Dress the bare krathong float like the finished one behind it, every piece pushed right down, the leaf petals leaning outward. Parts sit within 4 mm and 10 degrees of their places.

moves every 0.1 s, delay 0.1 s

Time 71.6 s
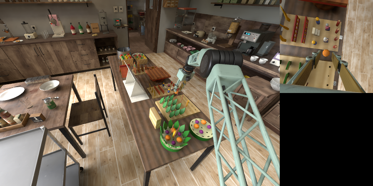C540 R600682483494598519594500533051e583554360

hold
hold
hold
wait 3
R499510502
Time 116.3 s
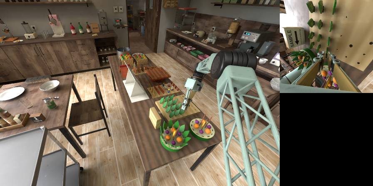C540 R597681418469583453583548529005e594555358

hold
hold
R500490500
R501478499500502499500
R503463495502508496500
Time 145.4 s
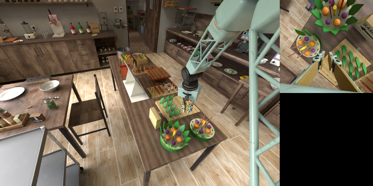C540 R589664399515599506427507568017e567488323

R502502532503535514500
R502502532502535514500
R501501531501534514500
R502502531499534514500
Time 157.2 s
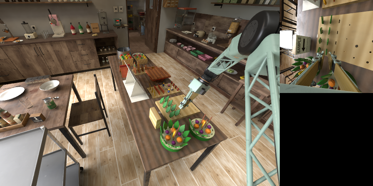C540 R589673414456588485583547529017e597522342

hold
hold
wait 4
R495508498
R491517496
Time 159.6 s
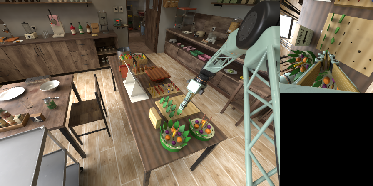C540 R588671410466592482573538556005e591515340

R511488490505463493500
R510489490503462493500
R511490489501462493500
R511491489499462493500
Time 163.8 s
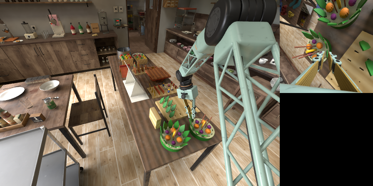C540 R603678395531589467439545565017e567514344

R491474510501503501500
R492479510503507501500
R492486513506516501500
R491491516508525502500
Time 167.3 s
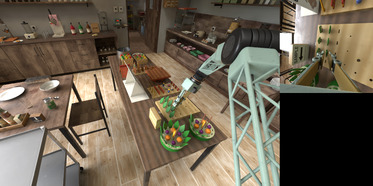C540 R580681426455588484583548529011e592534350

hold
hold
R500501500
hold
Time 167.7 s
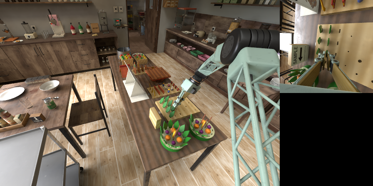C540 R580681426455588484583548529005e592534350

hold
R501490500
R502479500500499500500
R507472496502493498500
R513474492504486497500
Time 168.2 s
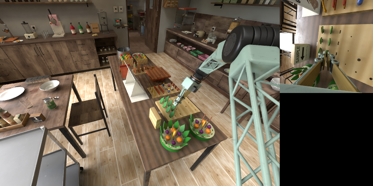C540 R581674426456589484582547532005e591530348

R521473486505477495500
R528472481505470494500
R529473479503465494500
R529476479502464494500
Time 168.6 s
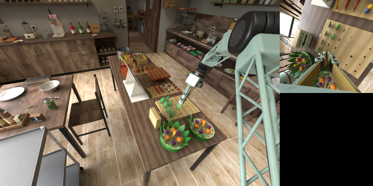C540 R591663419470593477566538565004e589520343

R530478479500463495500
R531480478498462496500
R532487478496462496500
R532494477495464497500
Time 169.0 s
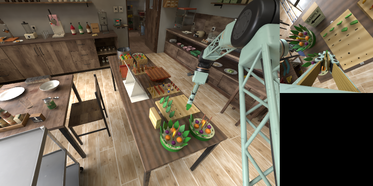C540 R603656410489594467527535590004e586515340

R530507478494467498500
R525519481493470499500
R516530488493474499500
R509533494494479498500
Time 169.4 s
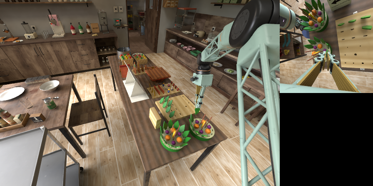C540 R613660403503592460492540591004e586515341

R504528498496488498500
R501520499
R500510500
R499505500
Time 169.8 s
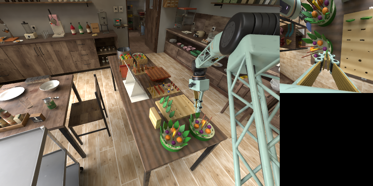C540 R614670402510590456480545587004e584524347

hold
hold
hold
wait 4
R500504500
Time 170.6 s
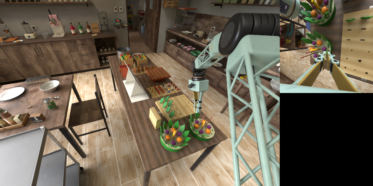C540 R614670402510590457480544587004e584523347

R500508499
R500510499
R500509500
R500509501
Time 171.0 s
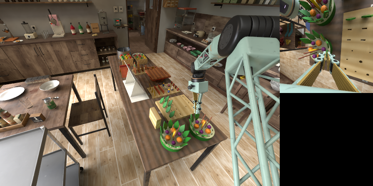C540 R614674402510590457480545587004e584525348

R500510500
R500509500
R500506500
R500503500
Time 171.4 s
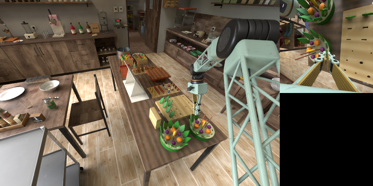C540 R614677402510590457480545587005e584528349

hold
hold
R500501499500500500511
hold
hold
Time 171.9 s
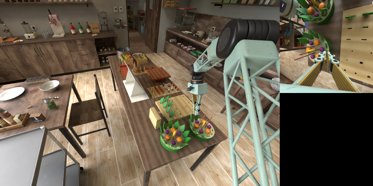C540 R614677402510590457480544587004e584527349

R500501500
hold
hold
hold
hold
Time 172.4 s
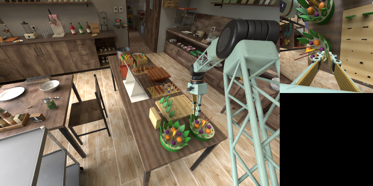C540 R614677402510590457480544587017e584528349

R499490505
R497479511
R495472516501504500500
R492474518502509500500
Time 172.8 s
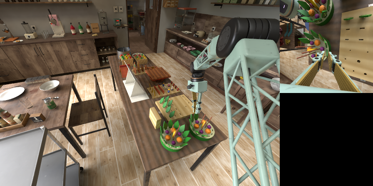C540 R613671405509590457481544588017e583526348

R486482524504518500500
R479489529506526500500
R475496532506533500500
R474499532506536501500
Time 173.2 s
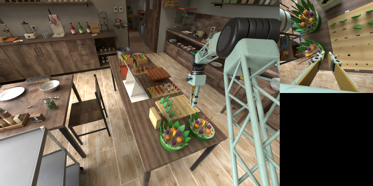C540 R606665416497593462512538592017e584527349

R473501533504538502500
R474503532503539503500
R474504531501539505500
R474504530499539506500
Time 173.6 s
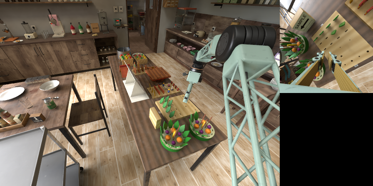C540 R595665429478593472557536574017e587533351

R474505531498537507500
R473507529497533507500
R475510523497527506500
R478514517497521505500
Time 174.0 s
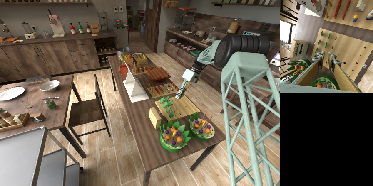C540 R584668440461590481581544540017e589541354

R484514508499513504500
R491514501500507503500
R495510499
R498505499
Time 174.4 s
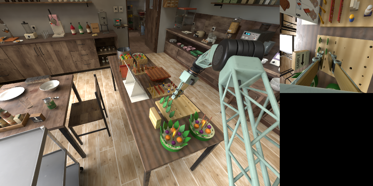C540 R579673442456588484583547529017e590543355

hold
hold
hold
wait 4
R495509498
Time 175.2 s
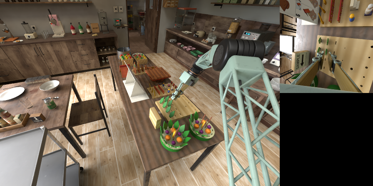C540 R579673442455588485583547529017e590543355

R490517496
R488521496
R491516497500500500490
R496509498
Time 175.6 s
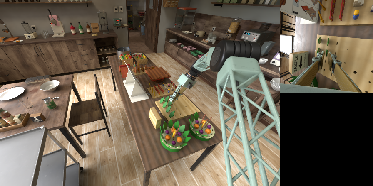C540 R576680441455588484583547529017e588544356

R498505499
hold
hold
hold
R501489500
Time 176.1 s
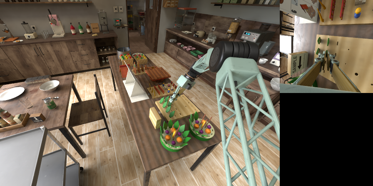C540 R575681440455588484583547529005e588545356

R503479500
R510472501501497499500
R520475502501493499500
R536478499501487498500
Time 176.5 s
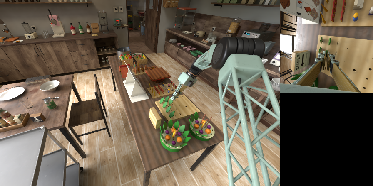C540 R579672441457589484582546533005e589541354

R550479494501482498500
R558480486502478497500
R560481477501475497500
R558481468500473498500
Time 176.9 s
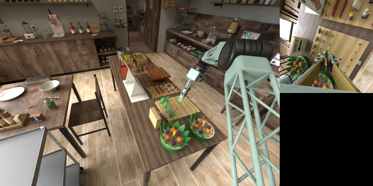C540 R600663436466591476571542557004e596542352

R555484461499472498500
R549489453498472498500
R543493448498473498500
R534502447497476499500
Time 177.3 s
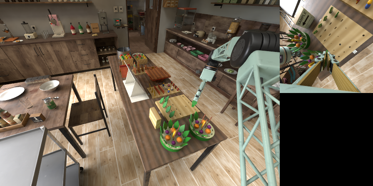C540 R621659418478591466545541579004e602533346

R524510451496480499500
R513520464496485499500
R506525477497489499500
R502525489
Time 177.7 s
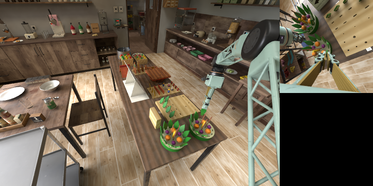C540 R628665402485590459527543586004e603528343

R501518496
R500510500
R500505500
hold
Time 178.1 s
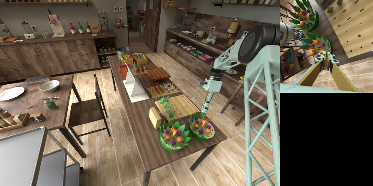C540 R628670401487590458526544586004e603531344

hold
hold
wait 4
R500504500
R499508500
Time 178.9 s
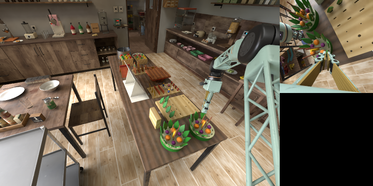C540 R628671401487590458526544586004e603531345

R499510500
R499510500
R500510500
R500511500
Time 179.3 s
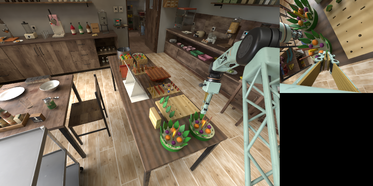C540 R628675401487590458526544586004e603533346

R500508500
R500506500
hold
hold
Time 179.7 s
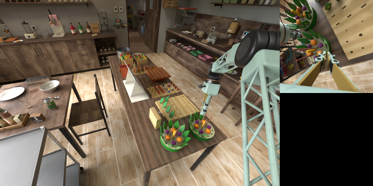C540 R628677401487590458526544586005e604535346

R500501500500500500511
hold
R500501500
hold
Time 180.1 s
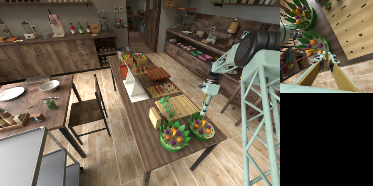C540 R628678401487590458526544586017e604535346

hold
hold
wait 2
R501490504
R503481509
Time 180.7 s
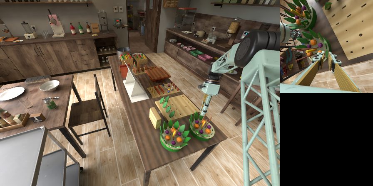C540 R628678401487590458526544586017e604535346

R503473513500501500500
R501475515500502500500
R492480520500506499500
R482486527501510499500
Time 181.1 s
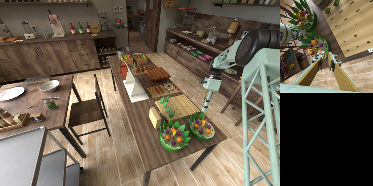C540 R628668407486590458528544585017e603534346

R469492536502515499500
R461495541502519500500
R456498544502522500500
R455501545501525501500
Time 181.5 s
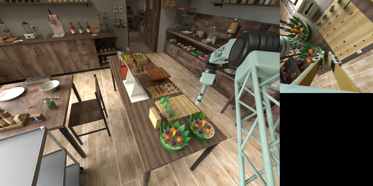C540 R616664422479591464547541578017e598540351

R453502545501527502500
R454504545501527503500
R454505543501526503500
R453505542500524504500
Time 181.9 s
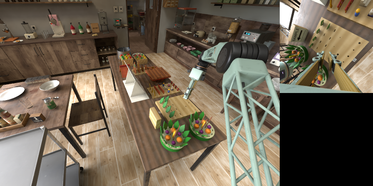C540 R599664437469591472569542559017e594547355

R456507539500521504500
R461510533500518504500
R468513523500514504500
R476516513500510503500
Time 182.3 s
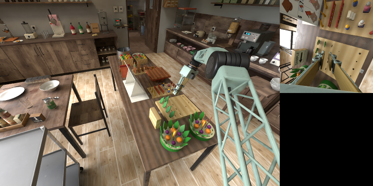C540 R582667453460589480582545537017e588557360

R485515506501506503500
R491512501
R496508499
hold
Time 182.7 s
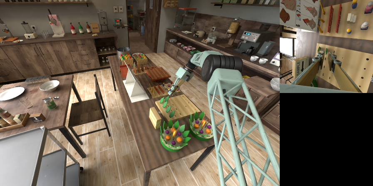C540 R575673456455588484583547529017e586560361

R499501500
hold
hold
hold
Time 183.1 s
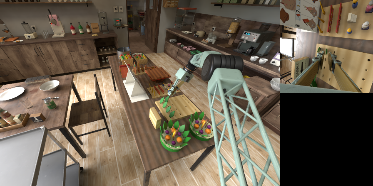C540 R574673456455588484583548529017e586559361

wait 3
R495509498
R491517496
R489520496
R491516497500500499490
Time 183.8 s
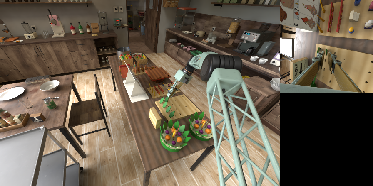C540 R572678455455588484583548529017e586559361

R495510498
R498506499
R500501500
hold
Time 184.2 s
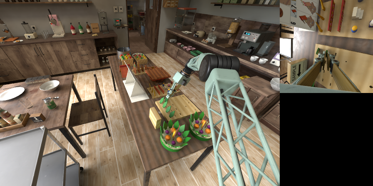C540 R570681454456588484583547529005e584560362

hold
R501490500
R502479500
R507469496500499500500
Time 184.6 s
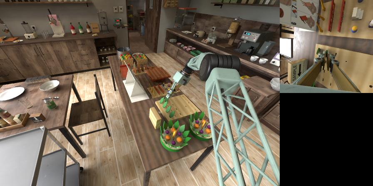C540 R570678454456588484583547529005e584558361

R514469490500497500500
R525469479500496500500
R535467470500494500500
R542469463500493499500
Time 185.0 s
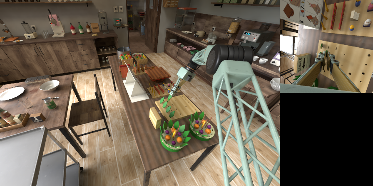C540 R579665447457589483582546534005e588544356

R545473461500492499500
R546477459499491499500
R548480459498491499500
R548485458498490499500
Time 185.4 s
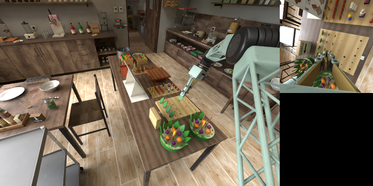C540 R595656433459589481579545542005e595532348

R549488457498490498500
R549493457498490498500
R549497457498490499500
R550505457498491499500
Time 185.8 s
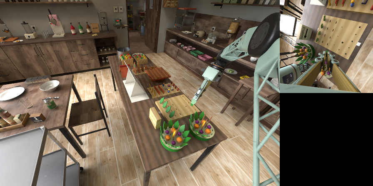C540 R618651413463590475573544553004e607522338

R549511458498491499500
R544520462498492499500
R537528468498493498500
R526533478499495498500
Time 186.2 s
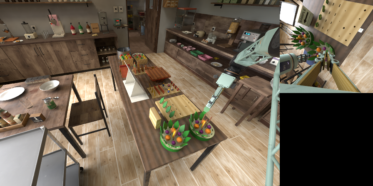C540 R635658398466589471567545559004e617522333

R514533487499496498500
R506527495
R502519499
R501509500500499499500
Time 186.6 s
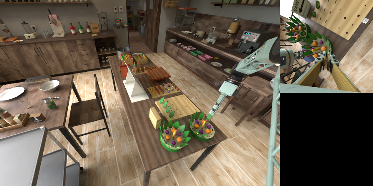C540 R639669394467589470565545561004e620526334

R500505500
hold
hold
hold
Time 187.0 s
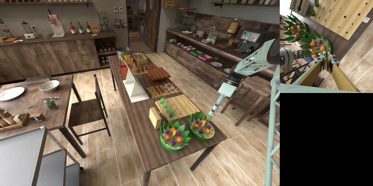C540 R639671394468590469565544562004e620528335

hold
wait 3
R500504500
R499508500
R499510500
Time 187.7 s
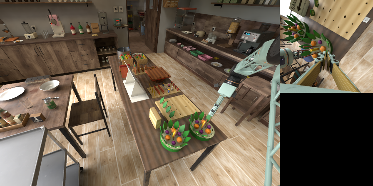C540 R639671394468590469565544562004e620528335

R500510501
R500510501
R500510500
R500508500
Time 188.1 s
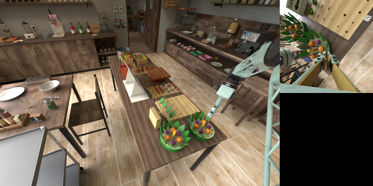C540 R639676394468590469565544562004e620531337

R501506500
hold
hold
R499501499500500500511
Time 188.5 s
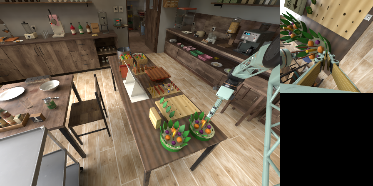C540 R639678395468590469565544562004e621532337

hold
hold
hold
hold
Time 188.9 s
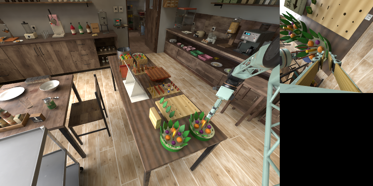C540 R639678394468590469565544562017e621532337

hold
R504490504
R508479507
R509472510
R504474509500501500500
